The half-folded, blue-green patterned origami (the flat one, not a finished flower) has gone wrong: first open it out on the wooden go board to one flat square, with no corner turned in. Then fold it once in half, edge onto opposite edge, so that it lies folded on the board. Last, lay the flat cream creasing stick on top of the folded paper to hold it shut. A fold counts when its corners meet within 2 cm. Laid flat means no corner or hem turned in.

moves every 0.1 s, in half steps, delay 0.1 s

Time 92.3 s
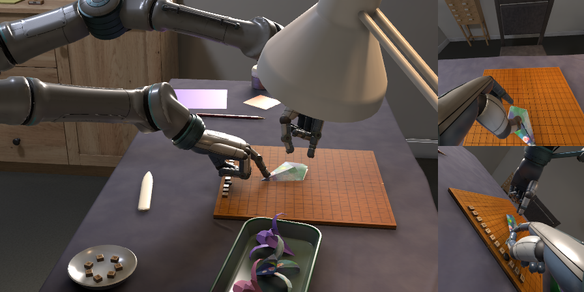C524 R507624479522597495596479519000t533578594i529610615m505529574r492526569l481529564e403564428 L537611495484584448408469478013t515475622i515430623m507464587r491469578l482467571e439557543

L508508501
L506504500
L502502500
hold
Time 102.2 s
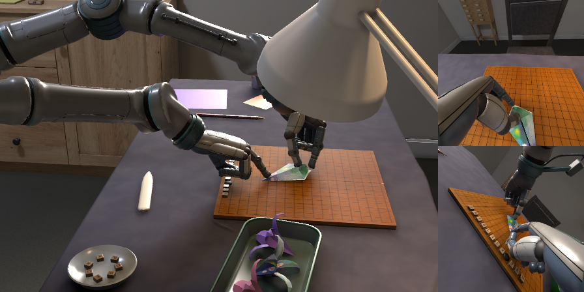C524 R507624479522597495596479519000t533578594i529611616m505529574r492526569l481529564e403564428 L539618495492585448410472468003t515468622i516437622m506464587r492468578l482468571e440556542

L496498498
hold
Lt500495499i500498501m500500499l501500500
Lt501488496i501505499m500501496r500501496l501501497
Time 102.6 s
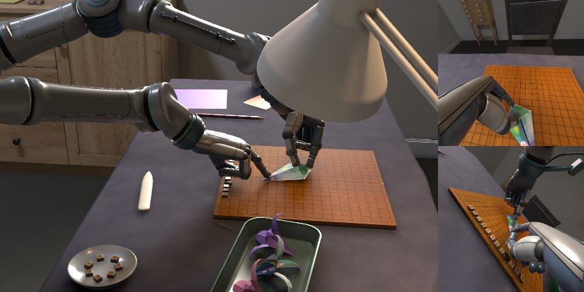C524 R507624479522597495596479519000t533578594i529611616m505529574r492526569l481529564e403564428 L538618494492585448410472468003t515468622i516437622m506464587r492468578l482468571e439555543

Lt502482493i502513496m500502496l502501496
Lt500503501i499497500m500500501r500500501l500500501
Lt499502501i499498501m500500501r500500501l500499501
Lt500496499i500504500m500501497r500501496l501500498
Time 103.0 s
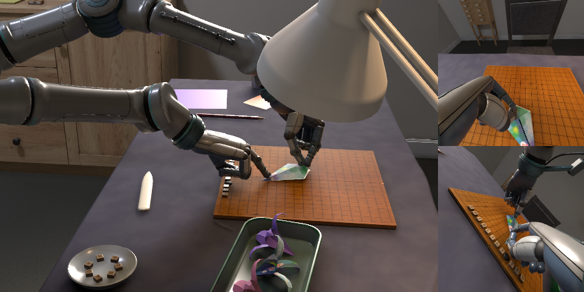C524 R507624479522597495596479519000t533578594i529611616m505529574r492526569l481529564e403564428 L538618494492585448410472468000t517457618i517443621m506465584r492469576l482469568e439555543

Lt501488495i502513497m500502496r500501496
Lt499504502i500499500m500499502r500499502l500499503
Lt499511503i499492501r500499503l500499502
Lr499499503l500499502
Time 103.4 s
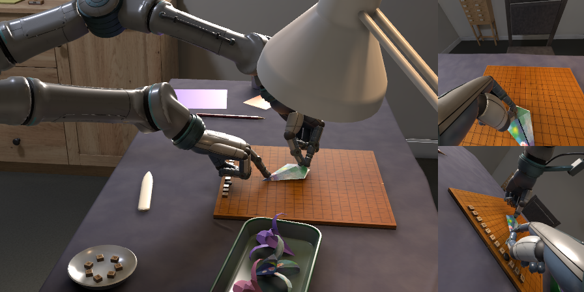C524 R507624479522597495596479519000t533578594i529611616m505529574r492526569l481529564e403564428 L538618494492585448410472468000t516457619i517444621m506465584r492470575l482468567e439555543

Li499496501l500500502
Lm500500501l500500502
hold
hold
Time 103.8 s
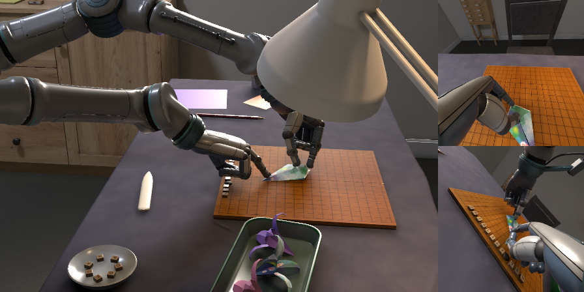C524 R507624479522597495596479519000t533578594i529611616m505529574r492526569l481529564e403564428 L538618494492585448410472468002t515467621i516437622m506464586r491468578l482468570e439555543

hold
L498498502502500494500t499499501i500502500
L496498500503500488500t500496499i501505499m500500499r500500499
L494498500t500499500i500501500m499500500
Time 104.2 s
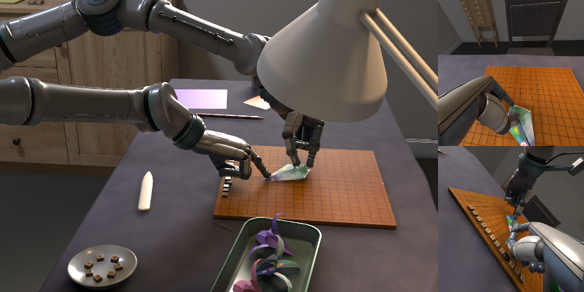C524 R507624479522597495596479519000t533578594i529611616m505529574r492526569l481529564e403564428 L538617494495586449409475467001t515467622i516438622m506464587r491468578l482468570e439555543

L494498500m499500500
Li500499500m500500501
Lm501500500
hold
hold
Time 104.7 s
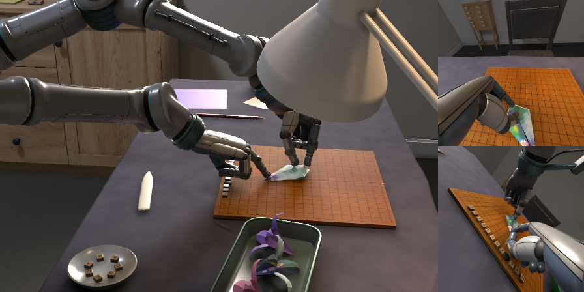C524 R507624479522597495596479519000t533578594i529611616m505529574r492526569l481529564e403564428 L537617494497586449408477467000t515466622i516439622m506464587r491468578l482468570e438552544

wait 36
L506496500
L512492503t500505500i499495501
L510488505
L506484504
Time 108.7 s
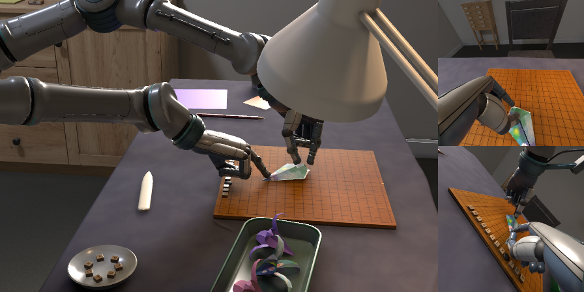C524 R507624479522597495596479519000t533578594i529611616m505529574r492526569l481529564e403564428 L539616495497586449408477467003t515468622i516436622m507464587r491468578l482468570e438553544

L506482502
L506484502
hold
hold
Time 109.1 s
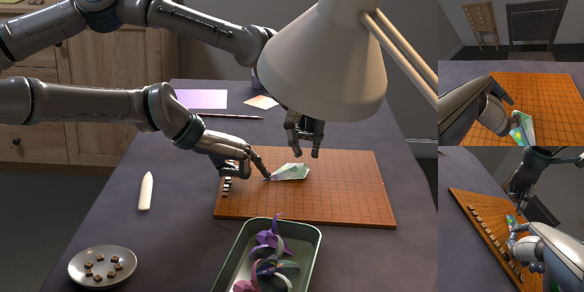C524 R507624479522597495596479519000t533578594i529611616m505529574r492526569l481529564e403564428 L540613495497586449408477467007t515470622i515434623m507464587r491468578l482468570e438553543

L500500500
Le502506504
hold
hold
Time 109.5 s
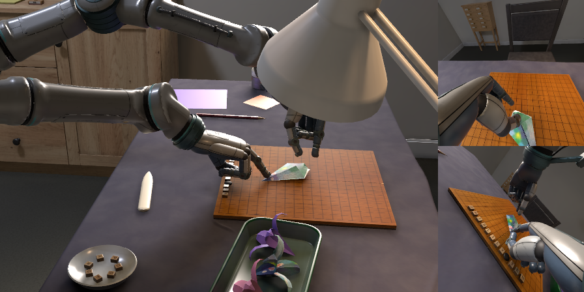C524 R507624479522597495596479519000t533578594i529611616m505529574r492526569l481529564e403564428 L540612495497586449408477467007t515470622i515434623m507464587r491468578l482468570e438554544

hold
hold
hold
hold
L494502500500486498500t500505500i500495500
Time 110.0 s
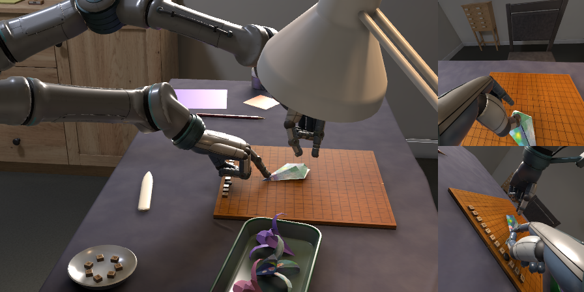C524 R507624479522597495596479519000t533578594i529611616m505529574r492526569l481529564e403564428 L540613495497586449408477467007t515470622i515434623m507464587r491468578l482468570e438554544

L490504497500472496500t500512500i500488500
L488500495500466496500
L488502497500466498500
L490504497500466498500i500498500
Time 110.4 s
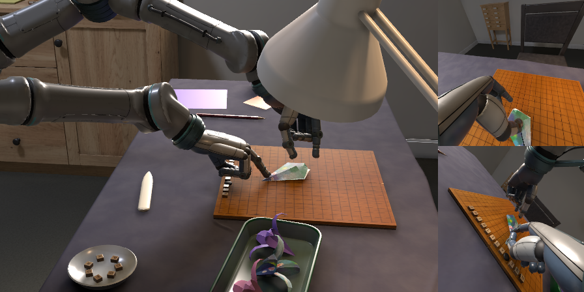C524 R507624479522597495596479519000t533578594i529611616m505529574r492526569l481529564e403564428 L538613495509586449416479450023t515481622i515423623m507464587r491468578l482468570e436547542

L490504497500466496500
L488504497500466496500e487470459
L488504497500470496500
L492508497500482498500
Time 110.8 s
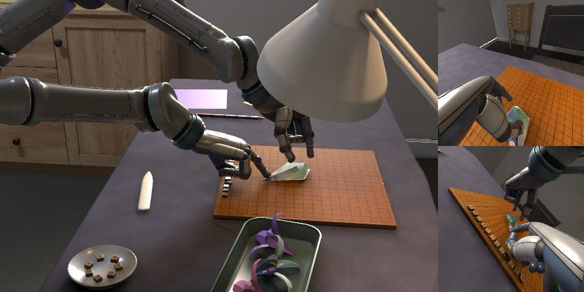C524 R507624479522597495596479519000t533578594i529611616m505529574r492526569l481529564e403564428 L536614495523585453431480430025t515482622i515422623m507464587r491468578l482468570e433540533

L496510496500492500500
L498514498
L498514498
hold
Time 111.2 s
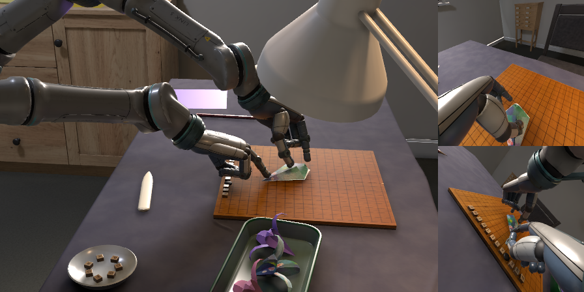C524 R507624479522597495596479519000t533578594i529611616m505529574r492526569l481529564e403564428 L536617494526585454435481426025t515482622i515422623m507464587r491468578l482468570e433539529

L500502498
hold
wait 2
L496502496
L493502493
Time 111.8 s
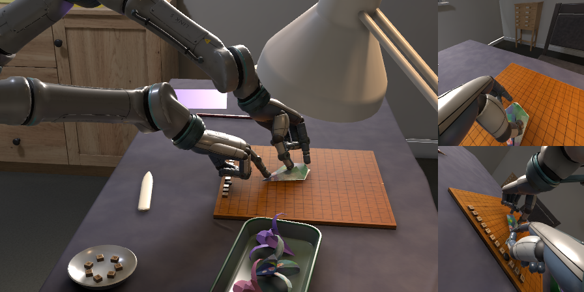C524 R507624479522597495596479519000t533578594i529611616m505529574r492526569l481529564e403564428 L536617494526585454435481426025t515482622i515422623m507464587r491468578l482468570e433539529

L492502493
L494500494
L496500494
L498500494
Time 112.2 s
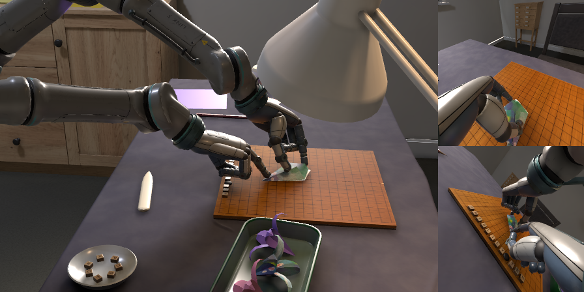C524 R507624479522597495596479519000t533578594i529611616m505529574r492526569l481529564e403564428 L534618493526585454435481426025t515482622i515422623m507464587r491468578l482468570e432538527

L496496494
L496494496
L496492496
L496494498
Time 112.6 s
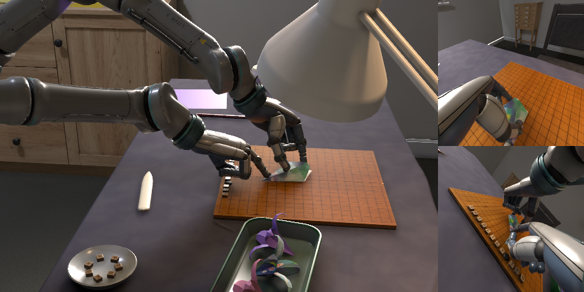C524 R507624479522597495596479519000t533578594i529611616m505529574r492526569l481529564e403564428 L534617491526585455435481426025t515482622i515422623m507464587r491468578l482468570e432537527

L496494498
L498494498
hold
hold
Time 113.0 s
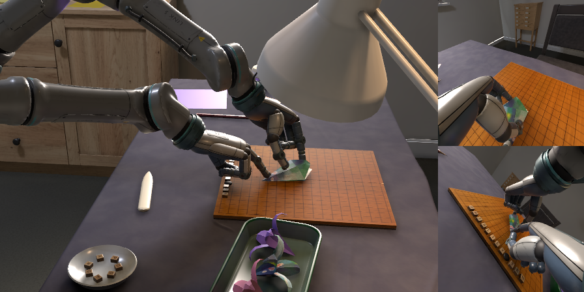C524 R507624479522597495596479519000t533578594i529611616m505529574r492526569l481529564e403564428 L533615491526585455435481426025t515482622i515422623m507464587r491468578l482468570e431536527

hold
L500496502494500506500
L500494502485500509500
L502496504483500511500
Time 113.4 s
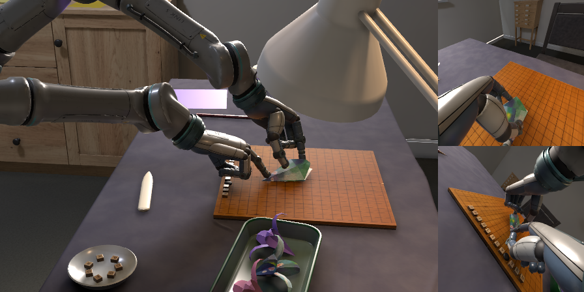C524 R507624479522597495596479519000t533578594i529611616m505529574r492526569l481529564e403564428 L533615491524584452436477427025t515482622i515422623m507464587r491468578l482468570e431537528

L502496504483500511500
L502496504481500513500
L502496504481500513500
L502496504483500511500
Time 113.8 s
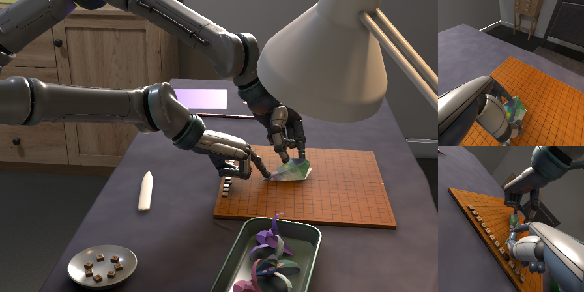C524 R507624479522597495596479519000t533578594i529611616m505529574r492526569l481529564e403564428 L533614491518579442438463430025t515482622i515422623m507464587r491468578l482468570e433540536

L500496502483502511500
L500498504483502511500
L502498504481500511500
L502498504481500511500
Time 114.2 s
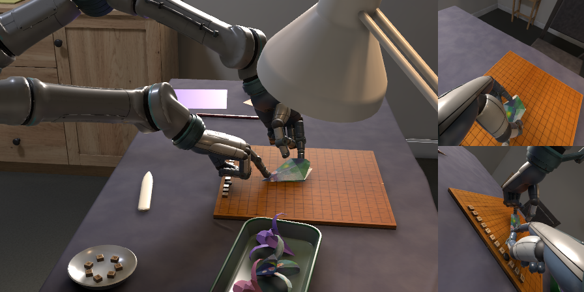C524 R507624479522597495596479519000t533578594i529611616m505529574r492526569l481529564e403564428 L533612491511571431442448437025t515482622i515422623m507464587r491468578l482468570e435545541

L502496504483500513500
L502496504483500513500
L502498502483500511500
L498500502
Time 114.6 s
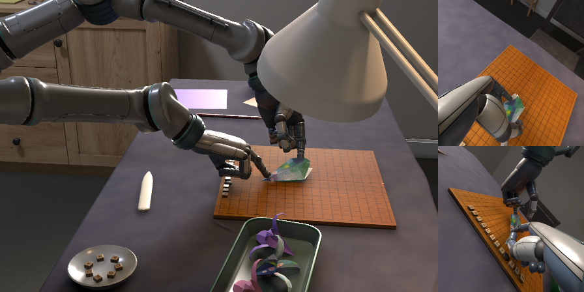C524 R507624479522597495596479519000t533578594i529611616m505529574r492526569l481529564e403564428 L533611492505562422447435445025t515482622i515422623m507464587r491468578l482468570e436549545

L496498500
L496498498500500500500
L496498498
hold
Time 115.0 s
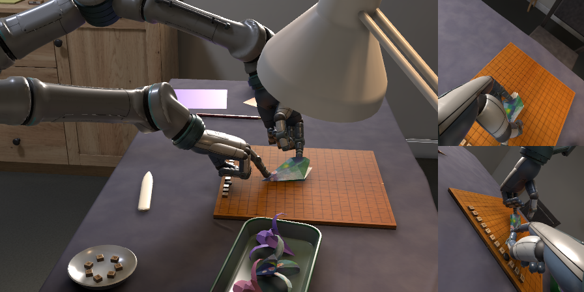C524 R507624479522597495596479519000t533578594i529611616m505529574r492526569l481529564e403564428 L532611491504560420448433447025t515482622i515422623m507464587r491468578l482468570e436551546

L500500500
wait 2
Lt500496500i500504500
L502502502t501491499i501509500m500501497r500501497l501500498
Lt500498500i500503500m499500500r500500499l500500501
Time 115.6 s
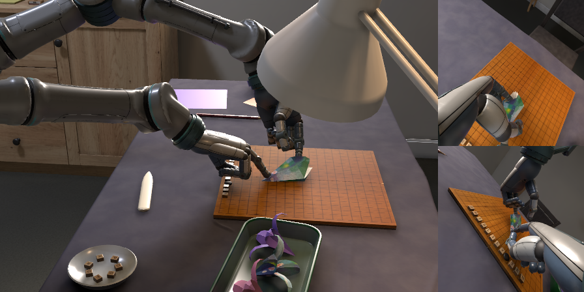C524 R507624479522597495596479519000t533578594i529611616m505529574r492526569l481529564e403564428 L532611491504560420448433447023t515482622i515423623m507464587r491468578l482468570e436550546

L502502502t500493499i500507499m500501498r500501497l501500499
L502502502t499501500i499501500m500499501r500500501l500500502
L502504502t500495499i500506499m500500499r500501498l501500499
L502504502t500498501i499500500m500499502r500500501l500499502
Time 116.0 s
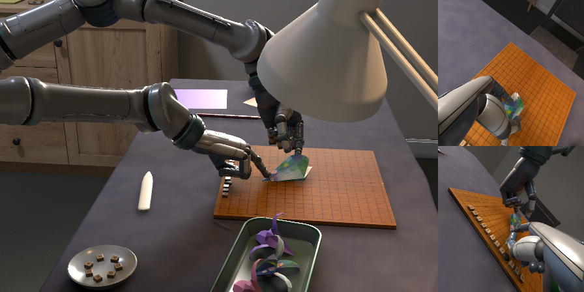C524 R507624479522597495596479519000t533578594i529611616m505529574r492526569l481529564e403564428 L533611492504560420448433447014t515476621i515430623m506464585r491469578l482468569e436551546

L502502502t500499500i500499500m500500501l500499501
L502502502t501494499i501505500m500501498r500500498l501500499
L502502502t500497501i500500501m500500501r500500499l500500501
L502502502i500501500
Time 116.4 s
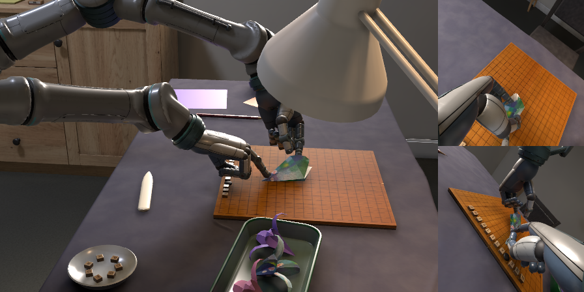C524 R507624479522597495596479519000t533578594i529611616m505529574r492526569l481529564e403564428 L533612492504560420448433447007t516471621i516434623m506464585r491469577l482468569e437551546

L502502502t499499501i500502500m500499502r500500501
Lt500496499i500505499m500500499r500500499l501500500
Lt500499500i500502500m499500500r501500500l501499501
Lt500495499i500502500m500500499r500500499l501500500
Lt501490497i501508499m500501496r500501496l501500498
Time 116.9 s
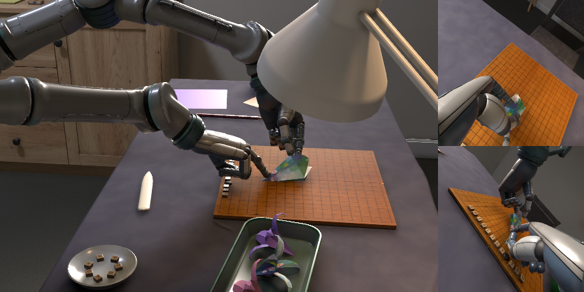C524 R507624479522597495596479519000t533578594i529611616m505529574r492526569l481529564e403564428 L533612493504560420448433447003t516468622i516436622m506464586r491469578l482468570e437552546

Lt500498500i500501500m501500500r499500500l500500501
Lt499504501i499498500m500500502r500500501
Lt499507502i499495501
hold
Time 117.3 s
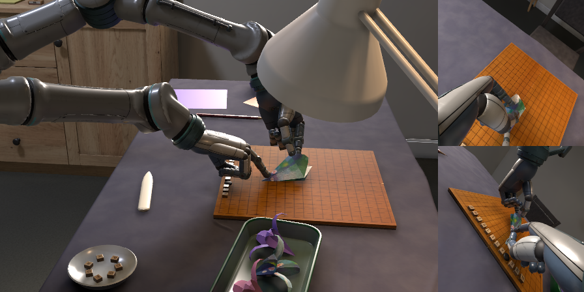C524 R507624479522597495596479519000t533578594i529611616m505529574r492526569l481529564e403564428 L533612493504560420448433447000t516463621i516439622m507464585r491469577l482468569e437552546

hold
L504504502
L506508506
L507508509
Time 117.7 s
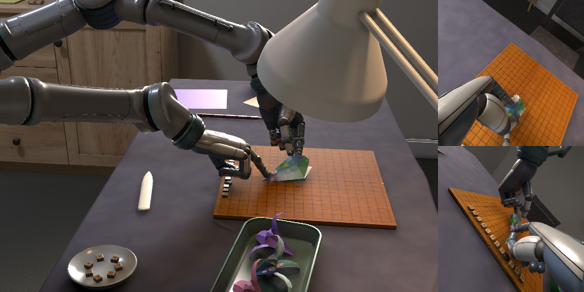C524 R507624479522597495596479519000t533578594i529611616m505529574r492526569l481529564e403564428 L534612493504560420448433447004t515469622i515436622m506464587r491469578l482468571e437552546

L509506509
L509506509
L509504511
L509502511
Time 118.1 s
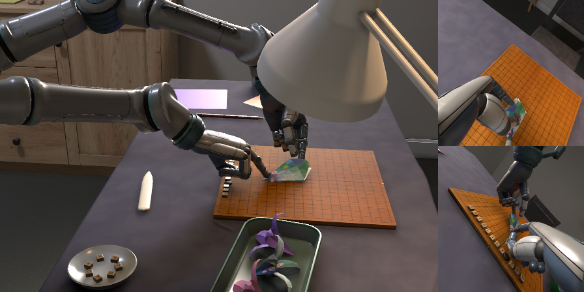C524 R507624479522597495596479519000t533578594i529611616m505529574r492526569l481529564e403564428 L536614495504560420448433447004t515469622i515436622m506464587r491469578l482468571e438554545

L509502511500502498500
L508500505507510492500e504508500
L508496501513520487500e502506500
L506494496517524483500
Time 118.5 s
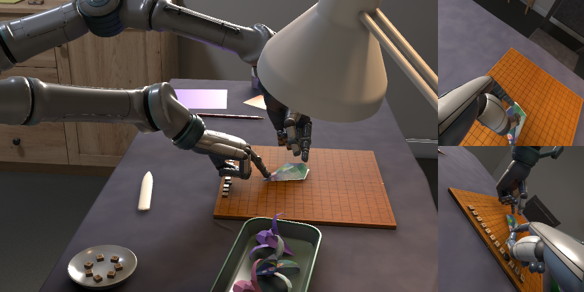C524 R507624479522597495596479519000t533578594i529611616m505529574r492526569l481529564e403564428 L538614497502563422443437448004t515469622i515436622m506464587r491469578l482468571e439556545

L506494494518526481500
L506494494518526481500
L506494496517524483500
L506494496517524483500
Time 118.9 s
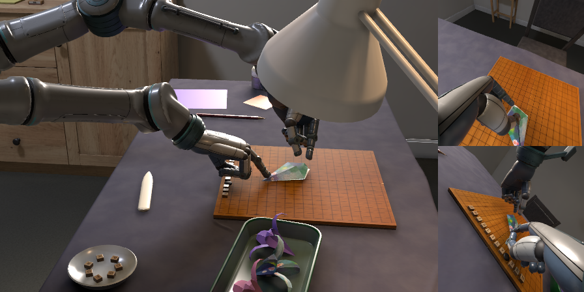C524 R507624479522597495596479519000t533578594i529611616m505529574r492526569l481529564e403564428 L539613496497573431426452453004t515469622i515436622m506464587r491469578l482468571e439556544

L506494496518526481500
L504494494516526481500
L504494496515524483500
L506494496517524483500
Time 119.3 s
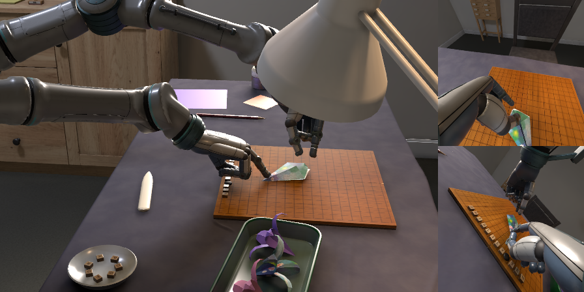C524 R507624479522597495596479519000t533578594i529611616m505529574r492526569l481529564e403564428 L540612496495581442412469464004t515469622i515436622m506464587r491469578l482468571e439555544

L506496496515524483500
L502498496509514489500
L500498500502504496500
hold
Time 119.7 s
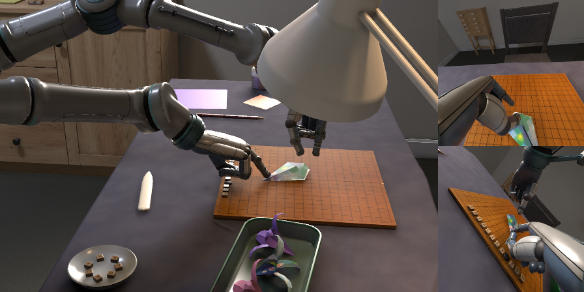C524 R507624479522597495596479519000t533578594i529611616m505529574r492526569l481529564e403564428 L541612495496587450405481474004t515469622i515436622m506464587r491469578l482468571e438554544

hold
L500502500
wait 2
L498506500
L496514498
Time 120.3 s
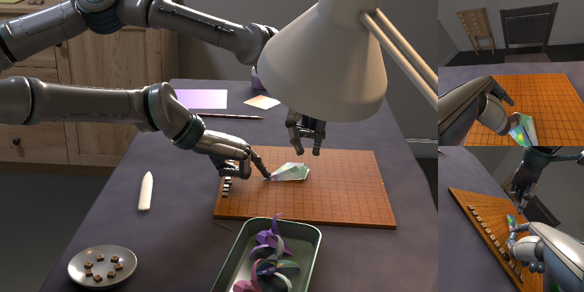C524 R507624479522597495596479519000t533578594i529611616m505529574r492526569l481529564e403564428 L541612495496587450405481474004t515469622i515436622m506464587r491469578l482468571e438554544

L496518498
L496520498
L498514500
L498510500
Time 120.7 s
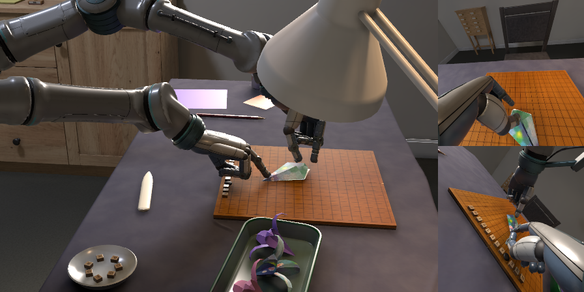C524 R507624479522597495596479519000t533578594i529611616m505529574r492526569l481529564e403564428 L540616495496587450406480474004t515469622i515436622m506464587r491469578l482468571e438554545

L500510500
L500510500
hold
L500502500
